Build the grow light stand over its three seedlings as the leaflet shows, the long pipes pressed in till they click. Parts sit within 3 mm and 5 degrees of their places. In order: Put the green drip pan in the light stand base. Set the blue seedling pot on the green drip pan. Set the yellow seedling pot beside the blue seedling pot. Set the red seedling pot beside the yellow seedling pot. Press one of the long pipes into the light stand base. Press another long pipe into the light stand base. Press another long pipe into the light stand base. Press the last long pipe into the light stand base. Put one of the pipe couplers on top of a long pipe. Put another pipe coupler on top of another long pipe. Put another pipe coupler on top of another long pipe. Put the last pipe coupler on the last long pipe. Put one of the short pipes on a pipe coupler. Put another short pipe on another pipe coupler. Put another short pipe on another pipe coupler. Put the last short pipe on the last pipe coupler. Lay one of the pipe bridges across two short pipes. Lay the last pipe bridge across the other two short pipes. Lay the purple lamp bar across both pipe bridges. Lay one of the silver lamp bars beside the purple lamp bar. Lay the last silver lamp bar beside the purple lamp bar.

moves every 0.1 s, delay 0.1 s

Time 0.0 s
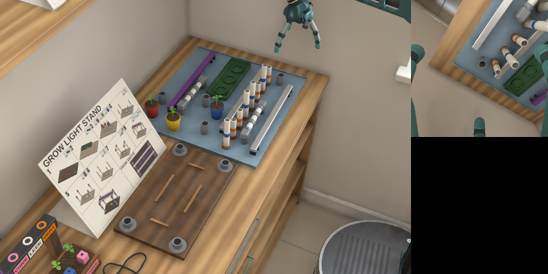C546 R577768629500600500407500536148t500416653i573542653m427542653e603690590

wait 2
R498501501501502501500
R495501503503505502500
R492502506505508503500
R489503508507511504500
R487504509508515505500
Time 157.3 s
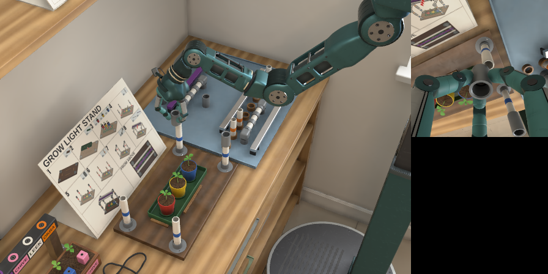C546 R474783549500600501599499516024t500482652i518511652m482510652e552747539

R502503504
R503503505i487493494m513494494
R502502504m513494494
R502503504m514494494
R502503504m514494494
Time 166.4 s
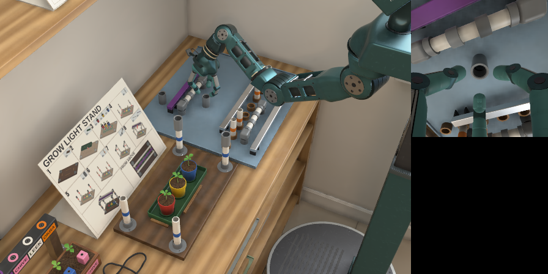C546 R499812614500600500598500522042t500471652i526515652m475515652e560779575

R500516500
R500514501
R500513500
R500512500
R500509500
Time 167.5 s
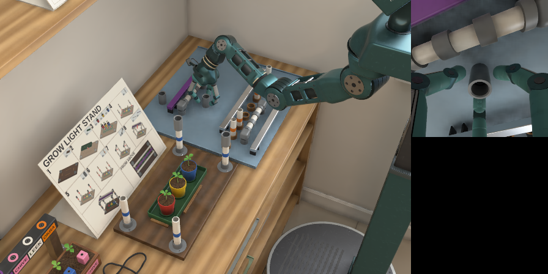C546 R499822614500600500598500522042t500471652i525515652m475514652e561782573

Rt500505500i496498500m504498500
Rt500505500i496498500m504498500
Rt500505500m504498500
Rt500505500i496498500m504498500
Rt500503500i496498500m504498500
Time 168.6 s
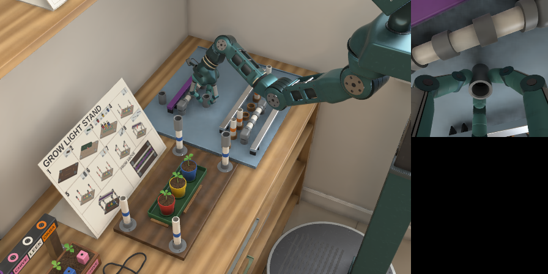C546 R499822614500600500598500522024t500481652i518511652m482510652e561782573

R500489500
R500482500
R500480500
R500486500
hold
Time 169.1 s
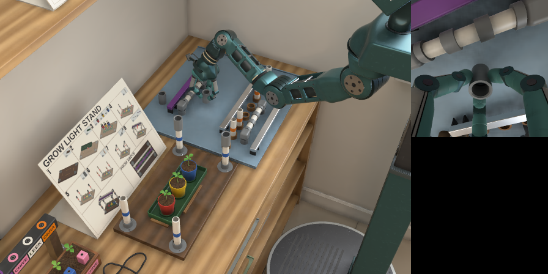C546 R499816614500600500598500522024t500481652i518511652m482510652e560781574

hold
hold
R497484497
R494468493500499500500
R488458486500497500500
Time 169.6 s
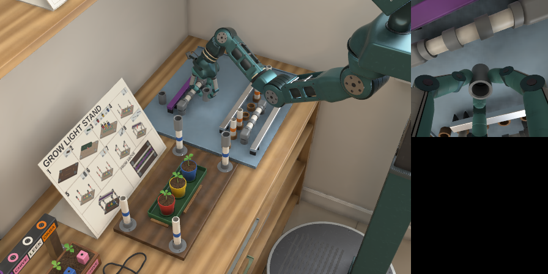C546 R499813613500600500598500522024t500481652i518511652m482510652e560780575

R483459478500496500500
R478460471500496500500
R475463466500495500500
R474467462500494500500
R474470459500494500500
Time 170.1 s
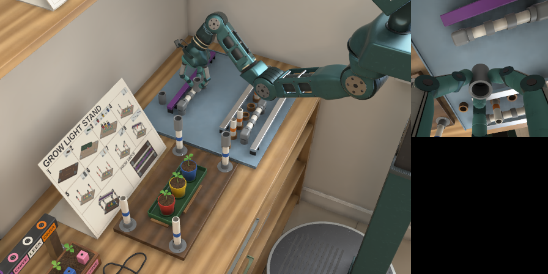C546 R489792602500600500596500529024t500481652i518511652m482510652e550771573

R475473456500494500500
R476475454499493500500
R478477452499493500500
R479479450500493500500
R481481448500493500500
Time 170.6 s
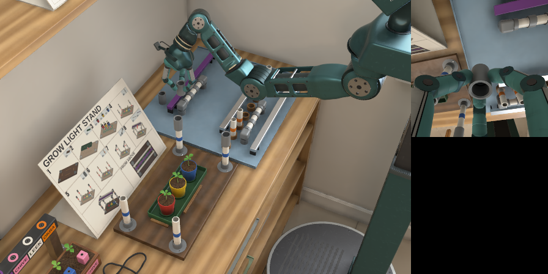C546 R477778579500600500592500540024t500481652i518511652m482510652e538762563

R482482447500493500500
R485484447499493500500
R487485446499493500500
R489487445500493500500
R491488444500493501500
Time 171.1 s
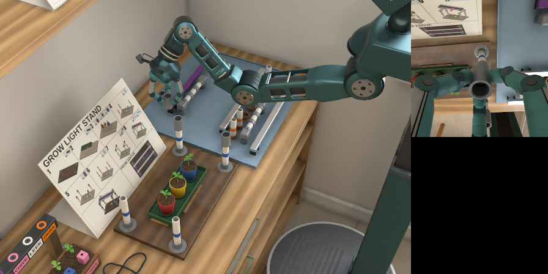C546 R468770552500600500586500551024t500481652i518511652m482510652e530756548

R494489443500493501500
R496490443499493500500
R498492443500492500500
R500494443500492500500
R503495443500493500500
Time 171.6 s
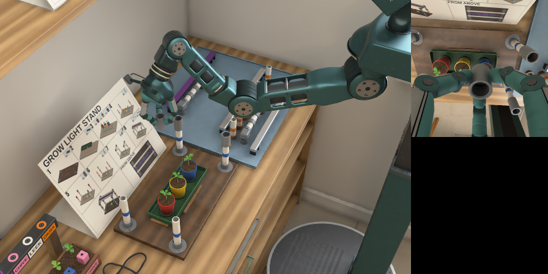C546 R465764523500600500579500562024t500481652i518511652m482510652e526752531

R505497443499493500500
R508499443499493500500
R510501444500493500500
R512504444500493500500
R515508445500493500500
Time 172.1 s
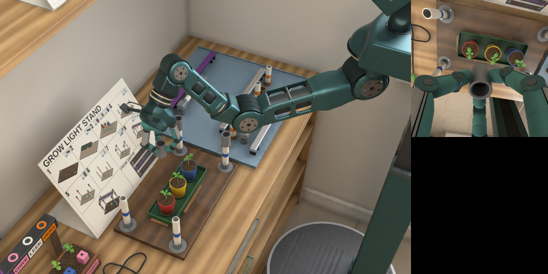C546 R468763493500600500570500571024t500481652i518511652m482510652e527751514

R517513447499493500500
R517517451499493500500
R516524458500494500500
R515529465500495500500
R511534476
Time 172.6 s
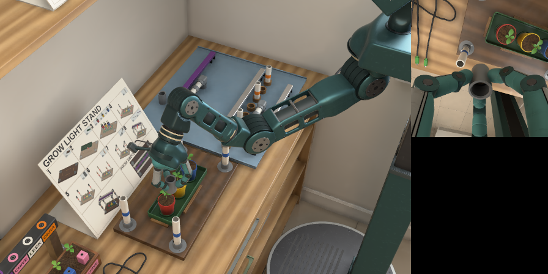C546 R475771467500600500561500579024t500481652i518511652m482510652e533756499

R507533486499498500500
R503521495
R501508499
hold
hold
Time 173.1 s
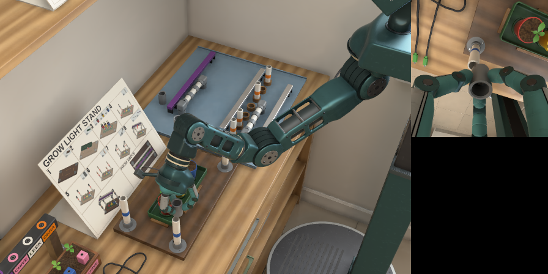C546 R479783460500600500558500581024t500481652i518511652m482510652e538765496

hold
R499501499
R498502497
R498503496501500500500
R498503495
R498503495
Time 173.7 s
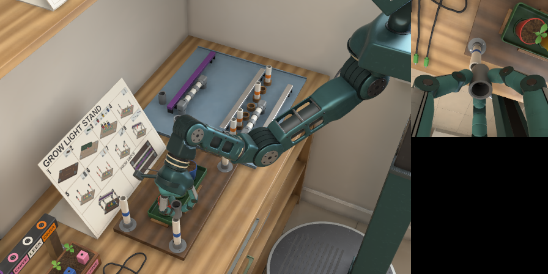C546 R478784459500600500558500581024t500481652i518511652m482510652e538764496

R498503496
R499504498
R499504499
R500505499
R500505499
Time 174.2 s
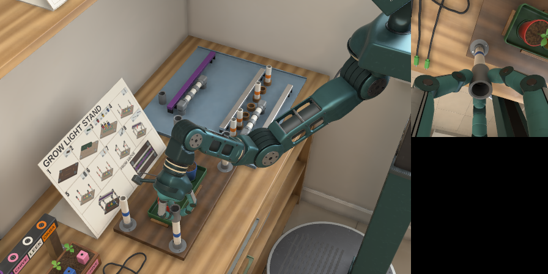C546 R477786457500600500558500581024t500481652i518511652m482510652e538764495

R500506500
R500506500
R500506501
R500506500
R500506500
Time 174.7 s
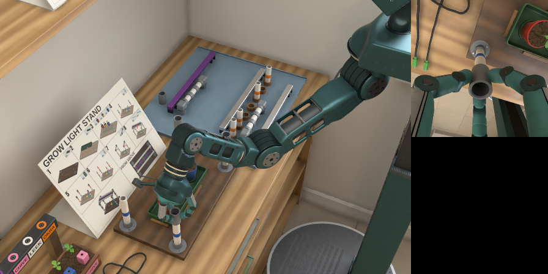C546 R477789457500600500558500581024t500481652i518511652m482510652e539766495

R500506500
R500506500
R500505500
hold
R500501501
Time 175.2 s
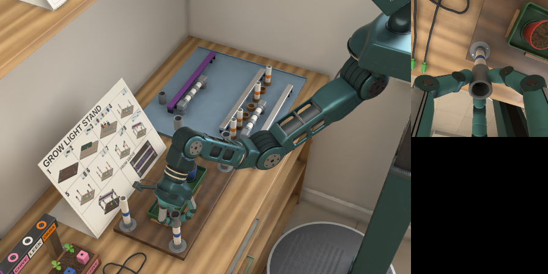C546 R477792457500600500558500581024t500481652i518511652m482510652e539767495

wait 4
Rt500505498i494496498m507496497
Rt500501500i499500500m501500500
Rt500499500i501500500m499500500
Rt500498500i501501500m499501500
R500501500t500498500i502501500m498501500
Rt500497500i502501500m498501500
Rt500492500i506504500m494504500
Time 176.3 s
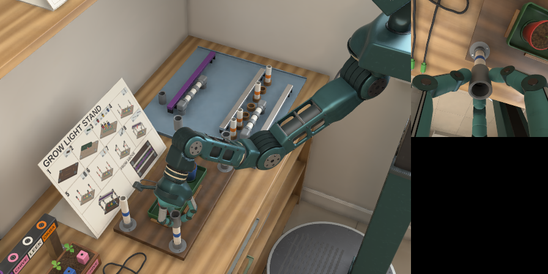C546 R477792457500600500558500581028t500479653i520512652m480511653e539767495

Ri505503500
Ri503502500m496502500
hold
hold
hold
R500494500
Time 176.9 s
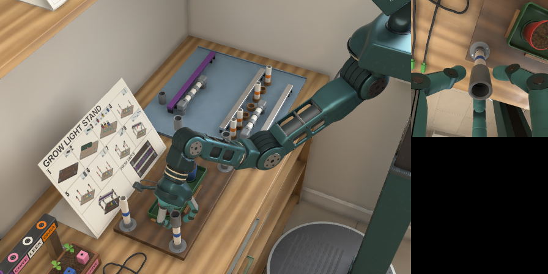C546 R477792457500600500558500581042t500471653i525514652m475515653e539767495

R500483500
R499473505500501501500
R497467513499503501500
R494470527499507501500
R491476541498510502500
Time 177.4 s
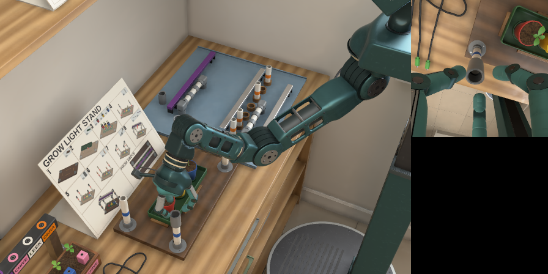C546 R476781460499600500561501579042t500471653i525514652m475515653e537763496

R490484552497513502500
R489489556497514502500
R489492556497514502500
R489494556498514503500
R489496556498514503500
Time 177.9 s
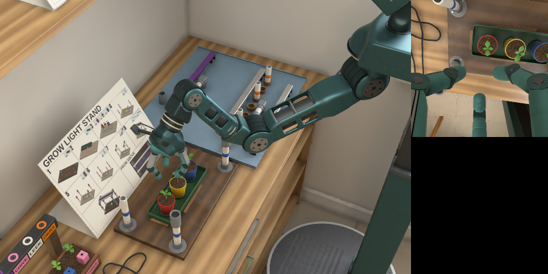C546 R471774487494600495577508563042t500471653i525514652m475515653e533765509

R489499557498514503500
R489500557498515503500
R490501557499515504500
R490502556499514504500
R490503556499513504500
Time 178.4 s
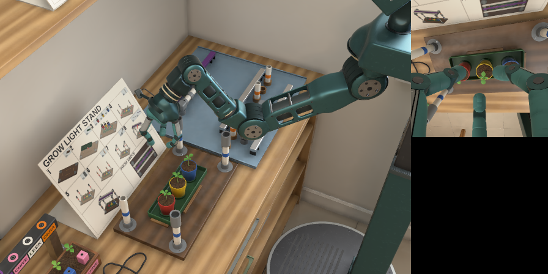C546 R465774516487599494590515541042t500471653i525514652m475515653e533768526

R490504556499513504500
R491506556499513503500
R492507556499513503500
R492508556500513504500
R493509556500513504500
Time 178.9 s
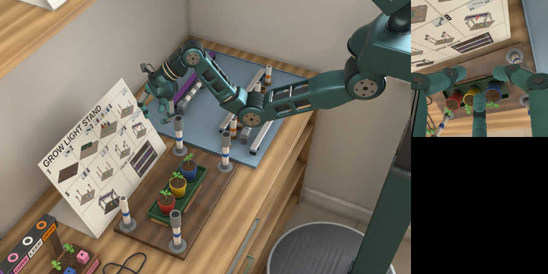C546 R461776545480598496596521519042t500471653i525514652m475515653e535770540

R494510556500512504500
R495511556500512504500
R495513556500512503500
R496514555501511503500
R497515555501511504500
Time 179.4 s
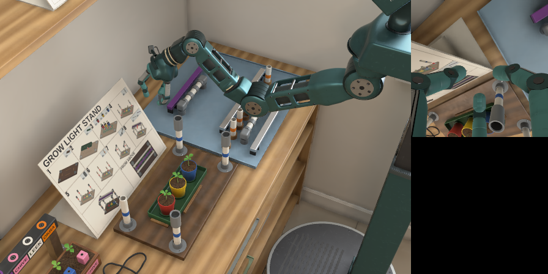C546 R457782574473596500596527497042t500471653i525514652m475515653e539771553

R499517554501510504500
R500519553501510503500
R500521552501510503500
R500525549501509503500
R501529545501508503500
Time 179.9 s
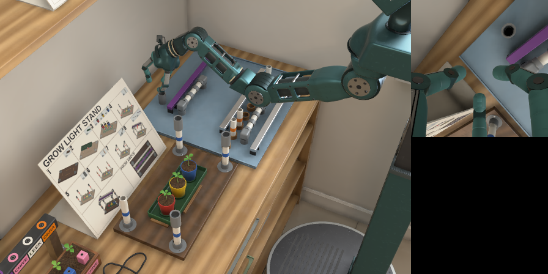C546 R457792602469595506593532481042t500471653i525514652m475515653e543770564

R502532539501507502500
R502534530501506502500
R502534520
R501528510501502501500
R500514503
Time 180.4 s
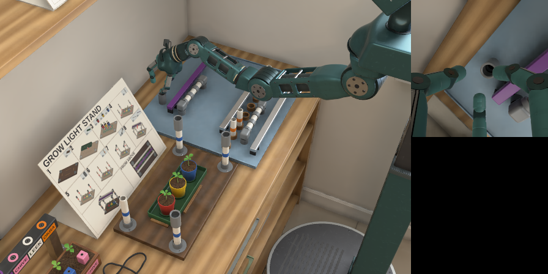C546 R458809618467594510590535472042t500471653i525514652m475515653e546769570

hold
hold
hold
R500506500499499500500
R500513500
R501517500
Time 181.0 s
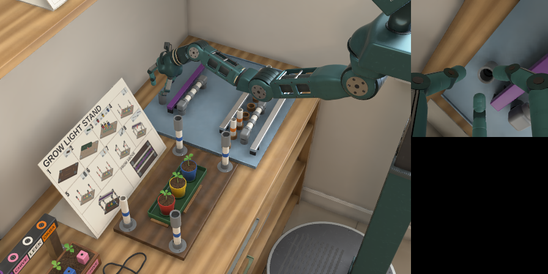C546 R458812618467594511589535472042t500471653i525514652m475515653e547769570

R501517500
R500515500
R500513500
R500511500
R500510500
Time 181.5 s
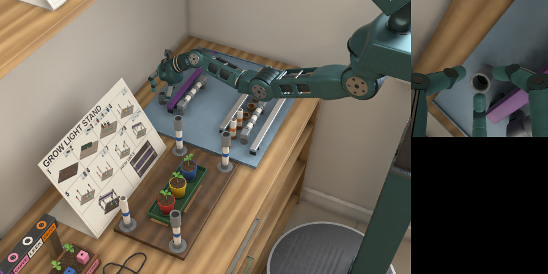C546 R458820618467594510590535472042t500471653i525514652m475515653e547770570

hold
hold
hold
Rt500506500i496498500m505497500
hold
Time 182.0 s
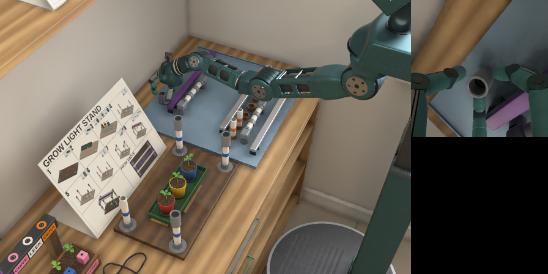C546 R458822618466594510589535472042t500471653i525514652m475515653e547770570

Rt500506500i496498500m505497500
Rt500506500i496497500m505497500
Rt500506500i496498500m505497500
Rt500506500i496497500m505497500
Rt500503498i496498498m504497498
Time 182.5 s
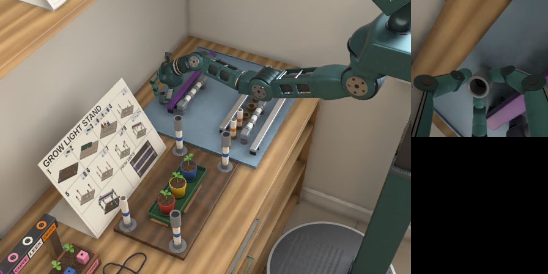C546 R458822618466594510589535472028t500479653i520512653m481511654e547770570

Rt500507496i491495495m510495494
R500501500t500511494i486492492m515492491
Ri486492493
R500497500499500498500m514492493
R499492500498500494500
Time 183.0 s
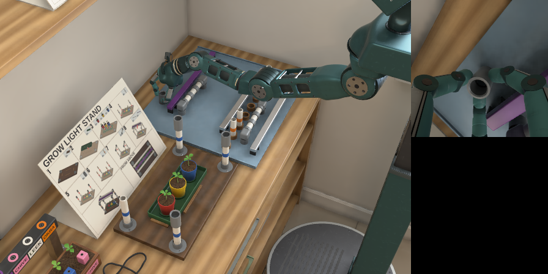C546 R458822618467594510590535472025t500481652i519511652m482510652e547770570

R498485500498500493500
R498480500499500495500
R500482500499500497500
hold
hold
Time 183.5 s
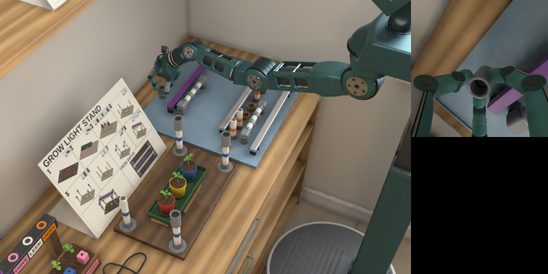C546 R458815618475596507592526471025t500481652i519511652m482510652e543761572

hold
hold
hold
R500484496500499500500
R499468491500498500500
R497459482500497500500
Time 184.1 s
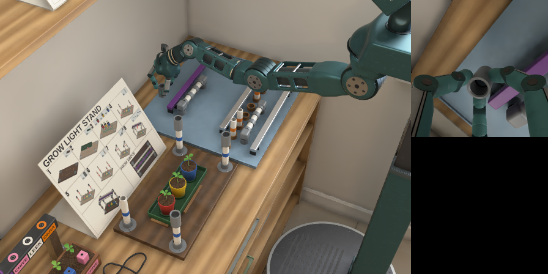C546 R458811618475597507592526472025t500481652i519511652m482510652e543761572

R497460473500496500500
R496461465500495500500
R496464460500494500500
R495466456500492500500
R496470453500492499500
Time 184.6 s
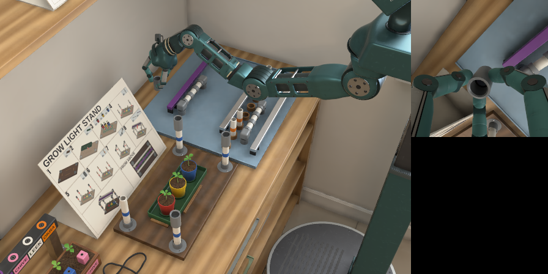C546 R456791601474596505594527480025t500481652i519511652m482510652e541765566

R496472452499492499500
R495474450499492500500
R495476449500491500500
R495478448500490500500i486493493m514493493
R495479448500490500500i486493493m514493493
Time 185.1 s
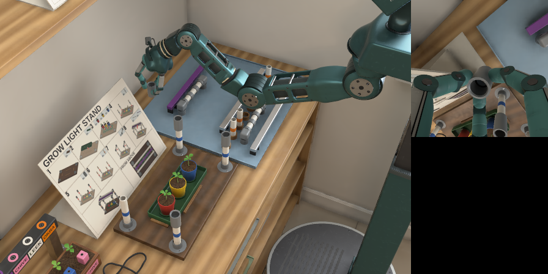C546 R453778576473596502596527495025t500481652i519511652m482510652e537765556

R495480448499490500500i486493493m514493493
R495482447500490500500i486493493m515493493
R495484446500490500500i486493493m515493493
R494486446500490500500i486493493m515493493
R494487445499490500500i486493493m515493493
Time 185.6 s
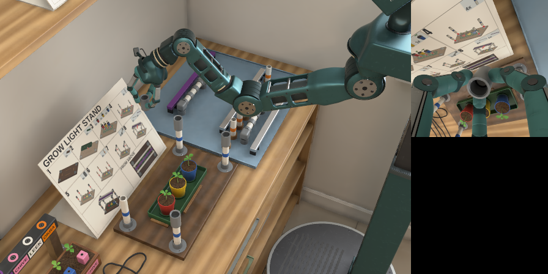C546 R451768548473596497596527512025t500481652i519511652m482510652e531762544

R494489445499490500500i486493493m515493493
R493491445499489500500i486493493m515494493
R493493445500489501500i486493493m515494493
R493495445500489501500i486493493m515494493
R493498445500490501500i486493493m515494493
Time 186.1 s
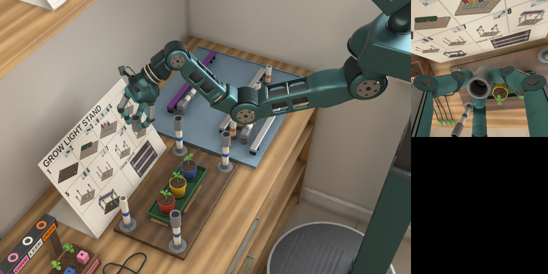C546 R447764520474596492592527530025t500481652i519511652m482510652e528757530

R492500445500490500500i486493493m515494493
R492505445500490500500i486493493m515494493
R492507446499490501500i486493493m515494493
R493513448499491501500i486493493m515494493
R493517450499492501500i486493493m515494493
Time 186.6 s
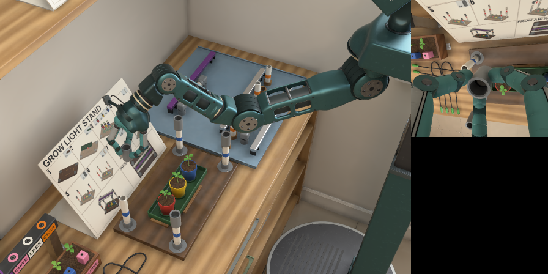C546 R443765491476596487585528545025t500481652i519511652m482510652e527752516

R494525456500493500500i486493493m515494493
R495530464500494500500i486493493m515494493
R497533476500496501500i486493493m515494493
R498532487t500509496i486493493m515494493
R499521495i486493493m515494493
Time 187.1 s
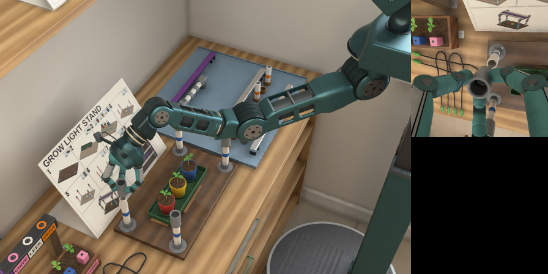C546 R441780473477596485580528554025t500481652i519511652m482510652e528750507

Ri486493493m515494493
R501500500i486493493m515494493
Ri486493493m515494493
Ri486493493m515494493
Ri485493493m515494493
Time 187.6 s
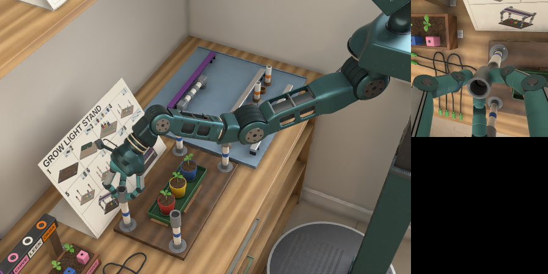C546 R441783472476596485579528554025t500481652i519511652m482510652e529753506

R499501502i485493493m515494493
R499502504i485493493m515494493
R498503505i485493493m515494493
R499503505i485493493m515494493
R499503504499500499500i485494493m515494493
R499503504i485494493m515494493
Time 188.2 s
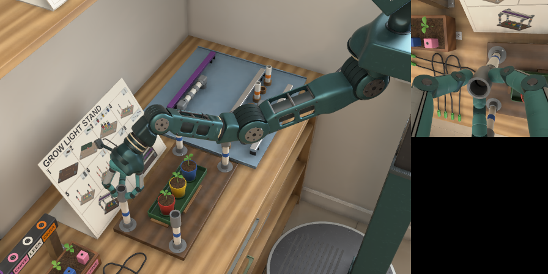C546 R440784473476596484579528554025t500481652i519511652m482510652e529753507

R498503505i485494493m516494493
R499503505i485494493m516495493
R500504503i485494493m516495493
R500505501i485494493m516495493
R500505500i485494493m516495493
